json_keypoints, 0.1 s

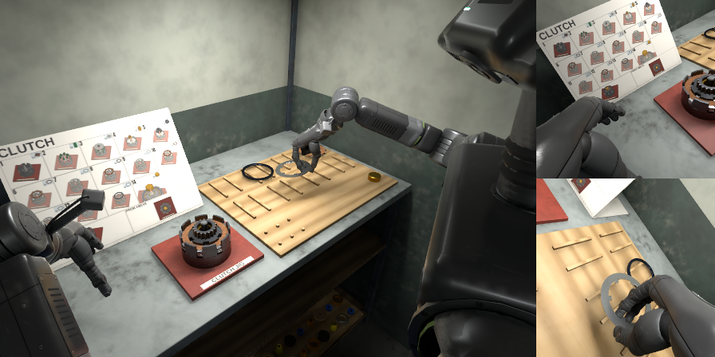R 449 -434 862, -11 -5 -99, 99 6 -11, 9, tips 15 34 124, 24 57 125, 6 59 125, -10 42 56, -22 42 51. L 593 147 901, -17 -29 -94, -87 49 0, 96, tips 15 12 123, 21 -106 124, 4 -106 125, -13 -107 122, -28 -104 102. Base. Camera 132 371 1349, 41 -74 -52, -87 -50 2
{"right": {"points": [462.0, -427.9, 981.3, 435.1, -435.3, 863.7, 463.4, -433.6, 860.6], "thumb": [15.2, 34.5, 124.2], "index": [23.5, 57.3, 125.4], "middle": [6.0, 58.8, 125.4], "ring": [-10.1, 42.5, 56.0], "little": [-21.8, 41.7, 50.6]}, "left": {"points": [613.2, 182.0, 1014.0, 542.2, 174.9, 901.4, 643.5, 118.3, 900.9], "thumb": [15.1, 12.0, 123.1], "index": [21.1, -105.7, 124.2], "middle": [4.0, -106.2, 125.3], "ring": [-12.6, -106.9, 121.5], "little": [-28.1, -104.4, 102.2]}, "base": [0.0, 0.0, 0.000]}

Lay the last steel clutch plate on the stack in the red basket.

{"right": {"points": [477.3, -377.3, 990.7, 454.9, -387.7, 872.9, 474.2, -382.9, 870.5], "thumb": [17.1, 49.6, 119.4], "index": [21.8, 49.1, 122.4], "middle": [5.6, 51.4, 122.3], "ring": [-10.2, 42.7, 55.8], "little": [-21.4, 41.7, 50.5]}, "left": {"points": [613.0, 182.1, 1014.0, 542.0, 174.8, 901.4, 643.3, 118.3, 900.9]}, "base": [-0.1, 0.0, 0.000]}
